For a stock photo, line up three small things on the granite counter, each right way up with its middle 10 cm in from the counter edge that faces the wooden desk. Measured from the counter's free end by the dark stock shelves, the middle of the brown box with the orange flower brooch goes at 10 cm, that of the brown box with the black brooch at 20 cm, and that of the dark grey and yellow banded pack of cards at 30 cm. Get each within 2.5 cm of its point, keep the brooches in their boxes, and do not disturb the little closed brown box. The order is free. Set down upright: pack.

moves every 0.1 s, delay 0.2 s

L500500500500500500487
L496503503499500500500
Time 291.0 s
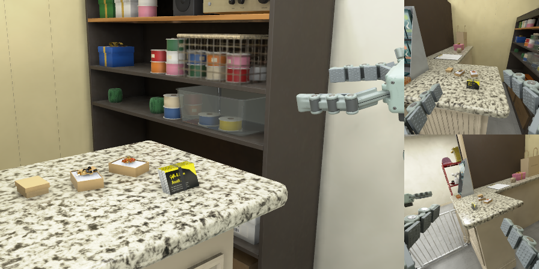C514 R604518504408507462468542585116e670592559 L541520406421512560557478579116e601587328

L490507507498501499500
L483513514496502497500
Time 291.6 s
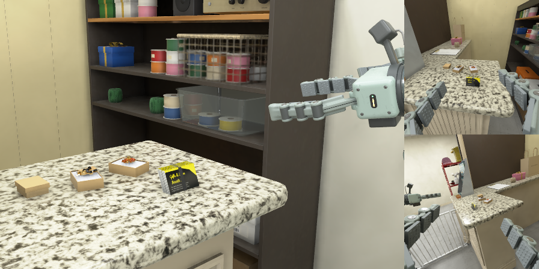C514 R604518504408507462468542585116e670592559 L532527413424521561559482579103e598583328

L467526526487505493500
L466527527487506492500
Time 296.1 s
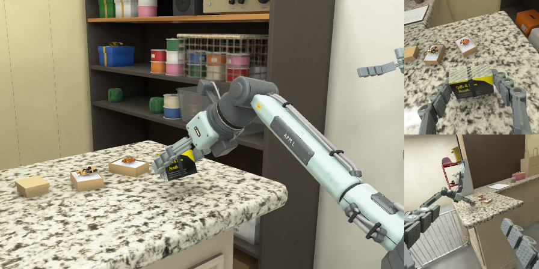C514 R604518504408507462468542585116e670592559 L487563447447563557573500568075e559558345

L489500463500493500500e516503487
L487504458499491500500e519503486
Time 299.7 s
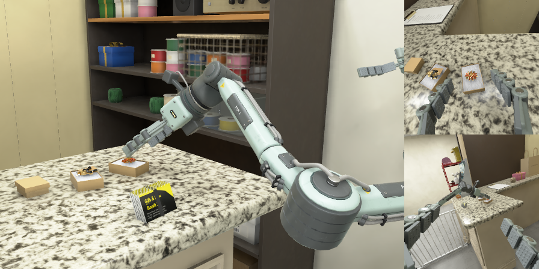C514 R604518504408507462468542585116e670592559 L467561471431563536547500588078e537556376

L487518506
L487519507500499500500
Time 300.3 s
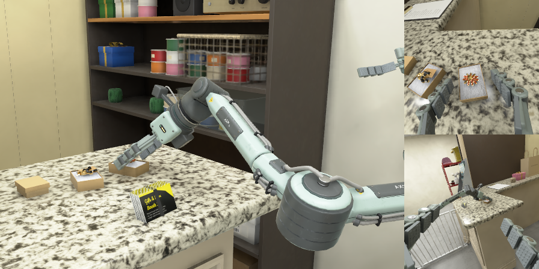C514 R604518504408507462468542585116e670592559 L460570474431563535545500589078e536558379

hold
L500499500500499500469
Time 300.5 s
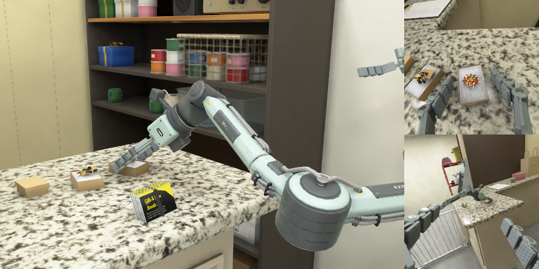C514 R604518504408507462468542585116e670592559 L459571475431563535545500589078e536558380

hold
hold
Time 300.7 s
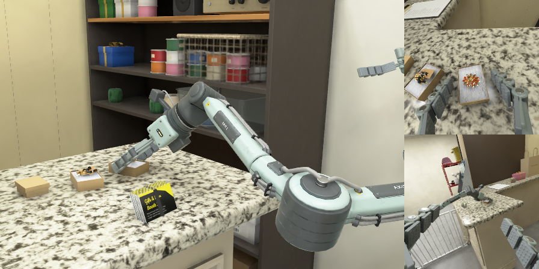C514 R604518504408507462468542585116e670592559 L459571475431563535545500589078e536558380

hold
hold
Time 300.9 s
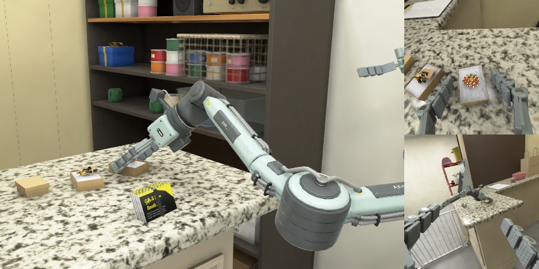C514 R604518504408507462468542585116e670592559 L459571475431563534545500589075e536558380

hold
L500499500
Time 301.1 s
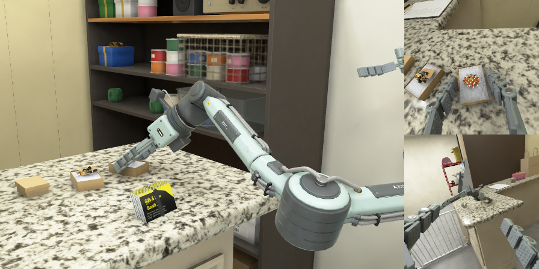C514 R604518504408507462468542585116e670592559 L459571475431563534545500589052e535558380

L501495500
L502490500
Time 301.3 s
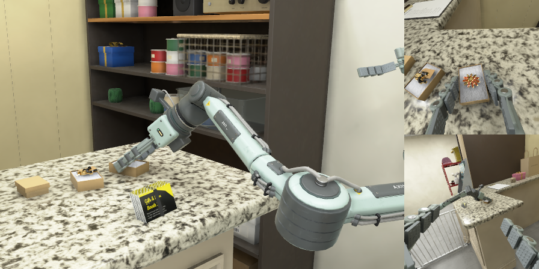C514 R604518504408507462468542585116e670592559 L459571475431563534545500589050e535558380

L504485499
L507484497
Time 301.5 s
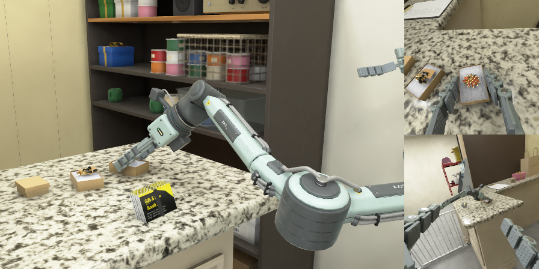C514 R604518504408507462468542585116e670592559 L459570475431563534545500589050e535558380

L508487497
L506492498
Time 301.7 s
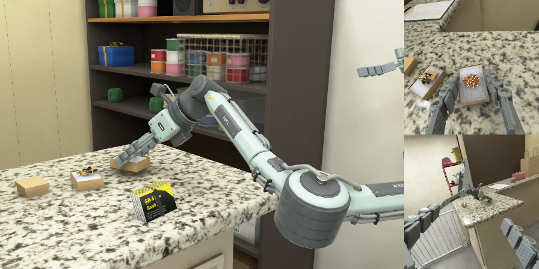C514 R604518504408507462468542585116e670592559 L460567474431563534545500589051e535557380

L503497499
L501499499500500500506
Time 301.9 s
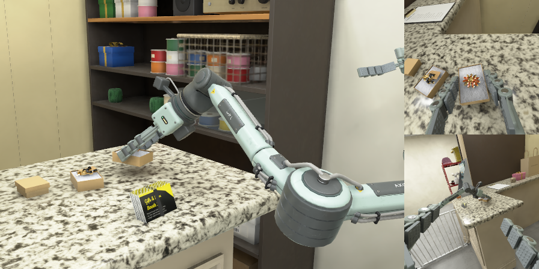C514 R604518504408507462468542585116e670592559 L462564474431563535545500589052e536556380

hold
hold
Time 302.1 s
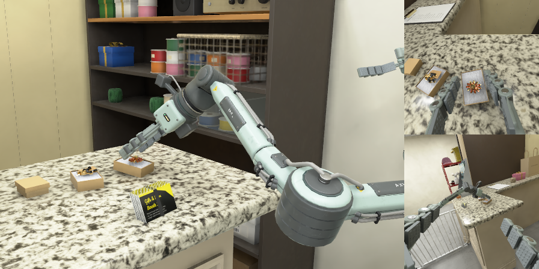C514 R604518504408507462468542585116e670592559 L463563473431563534545500589052e536556379

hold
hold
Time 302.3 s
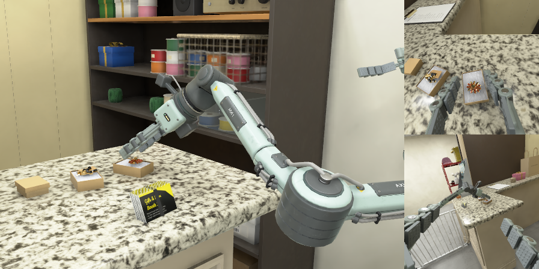C514 R604518504408507462468542585116e670592559 L463563473431563534545500589052e536556379

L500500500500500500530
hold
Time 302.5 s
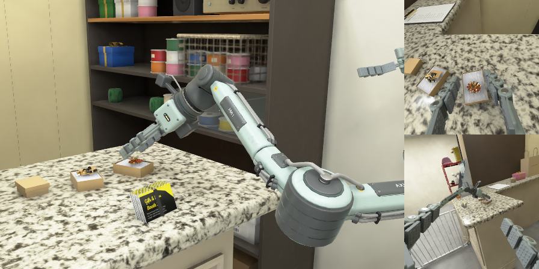C514 R604518504408507462468542585116e670592559 L463563473431563534545500589048e536556379

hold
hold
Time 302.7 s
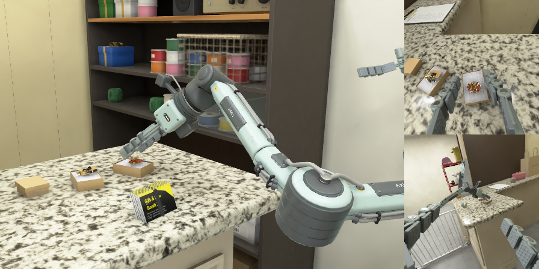C514 R604518504408507462468542585116e670592559 L463563473431563534545500589053e536556379

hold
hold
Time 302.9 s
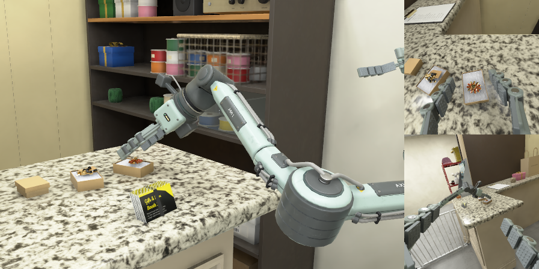C514 R604518504408507462468542585116e670592559 L463563473431563534545500589077e536556379

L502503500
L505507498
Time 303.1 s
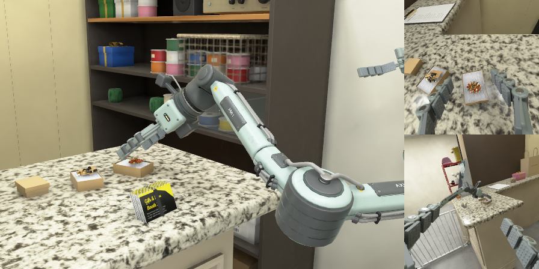C514 R604518504408507462468542585116e670592559 L463563473431563534545500589078e536556379

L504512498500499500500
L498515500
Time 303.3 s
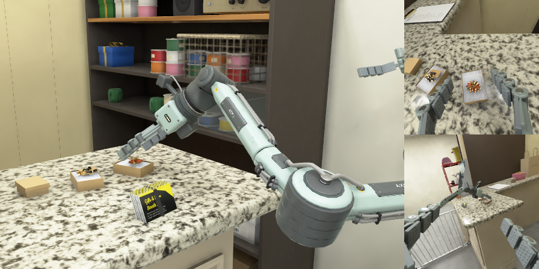C514 R604518504408507462468542585116e670592559 L464564473431563534545500589078e536556379

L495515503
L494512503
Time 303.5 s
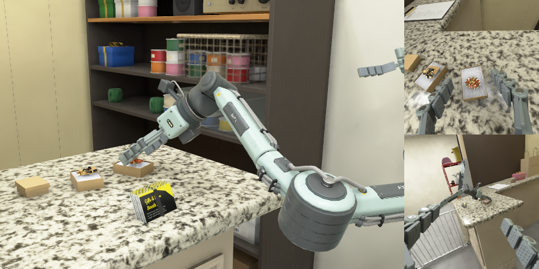C514 R604518504408507462468542585116e670592559 L464567473430563534544500590078e536557378

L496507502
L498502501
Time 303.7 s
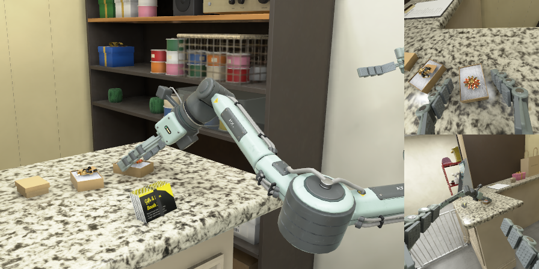C514 R604518504408507462468542585116e670592559 L462571474430563534544500590078e536558378

hold
hold
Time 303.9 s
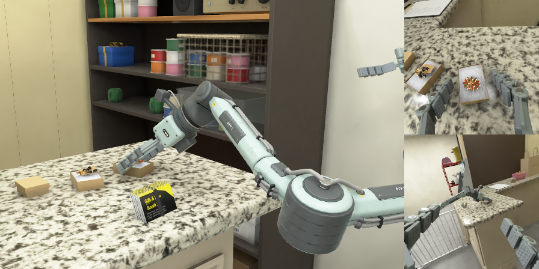C514 R604518504408507462468542585116e670592559 L462571474430563534544500590078e536558378

L500500500500500500469
hold
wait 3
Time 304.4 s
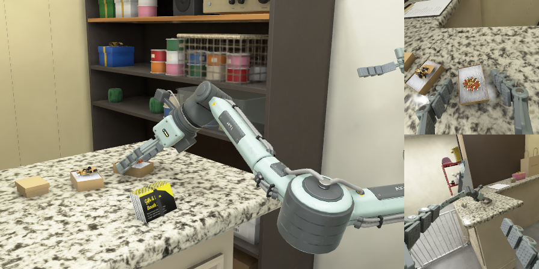C514 R604518504408507462468542585116e670592559 L462571474430563534544500590078e536558378

hold
hold
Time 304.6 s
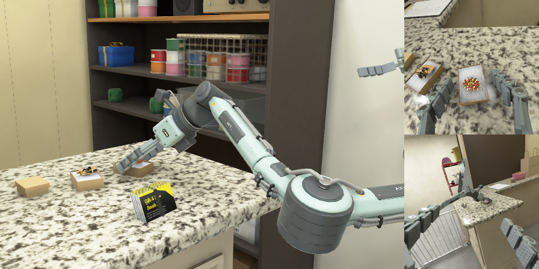C514 R604518504408507462468542585116e670592559 L462571474430563534544500590075e536558378

hold
hold
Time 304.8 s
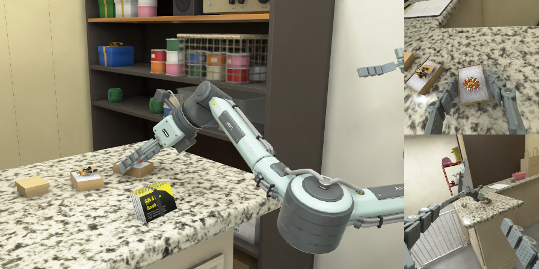C514 R604518504408507462468542585116e670592559 L462571474430563534544500590051e536558378

hold
L500497500
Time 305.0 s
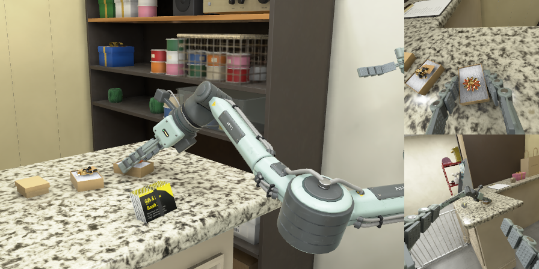C514 R604518504408507462468542585116e670592559 L462571474430563534544500590050e536558378

L501492500
L503487499
L506484497
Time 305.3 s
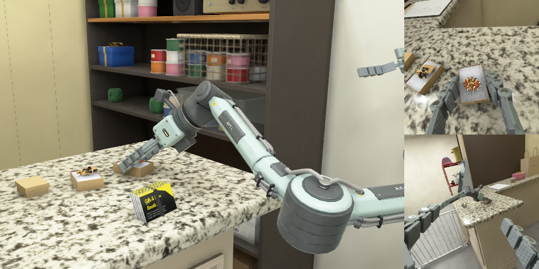C514 R604518504408507462468542585116e670592559 L462570474430563534544500590050e536558379

L507485497
L507490497
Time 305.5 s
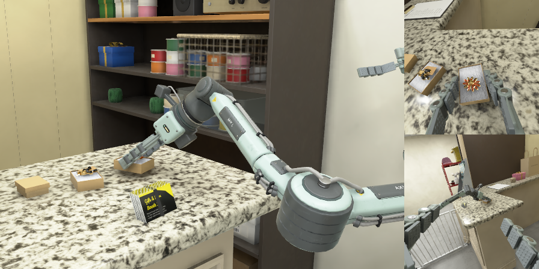C514 R604518504408507462468542585116e670592559 L463568474430563534544500590050e536558379

L505494498
hold
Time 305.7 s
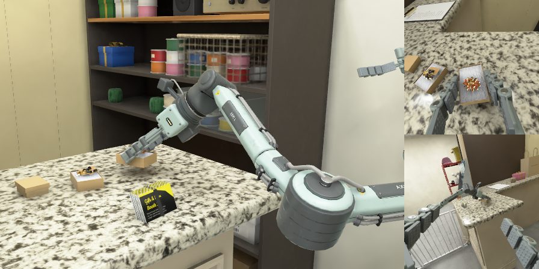C514 R604518504408507462468542585116e670592559 L464565473430563534544500590050e536557379

hold
hold
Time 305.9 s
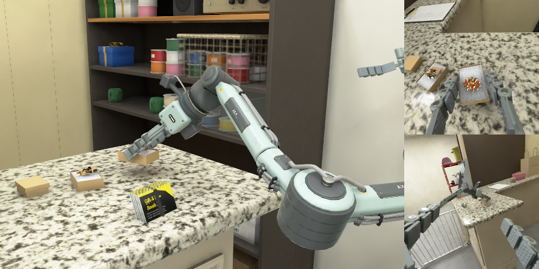C514 R604518504408507462468542585116e670592559 L465563473430563534544500590050e536557378

L508500498
L517500494500502500500
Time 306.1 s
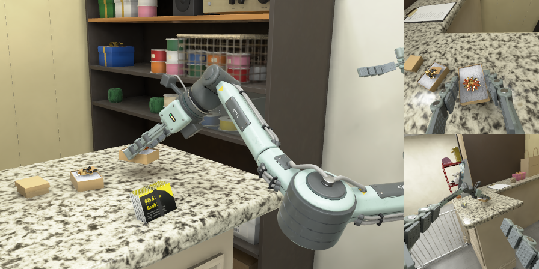C514 R604518504408507462468542585116e670592559 L465563472430563534544500590050e536557378

L528499489500505499500
L537500485500508499500
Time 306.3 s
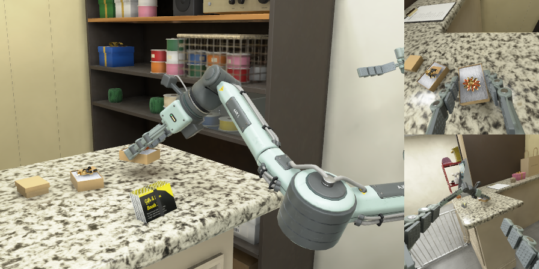C514 R604518504408507462468542585116e670592559 L467563472430563534544500590050e537557377

L544500483500511499500
L549499482500513499500
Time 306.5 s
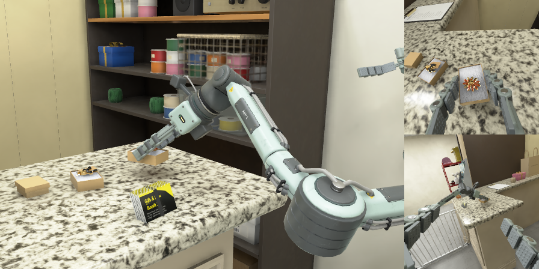C514 R604518504408507461468542585116e670592559 L475563469432563537548500587050e540557369

L551500481499514499500
L551502481499514499500
